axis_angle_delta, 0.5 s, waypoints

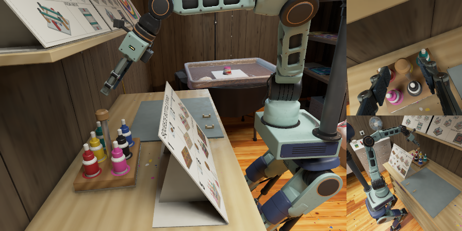R 648 177 1150, 64 -7 -76, -10 -99 0, 57. Base. Camera 429 877 1342, 4 -92 -40, -100 -2 -7

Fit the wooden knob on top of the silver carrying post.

position: -1.1 -0.7 2.8; rotation: -0.61 0.79 -0.08 0.3; gripper: 9.1
